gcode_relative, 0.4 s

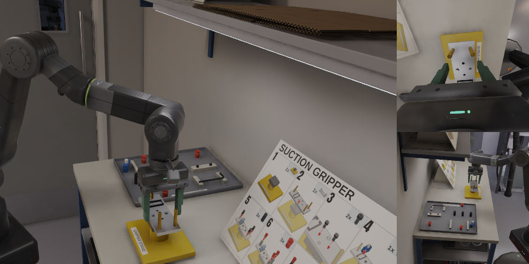R 324 -501 100, 0 0 -100, -92 38 0, 69. Base. Camera -212 -1095 644, 68 63 -38, 69 -72 6

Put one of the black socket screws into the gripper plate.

G91 G1 X38.1 Y23.8 Z58.9 A0.0 B0.1 C1.4 S28.8
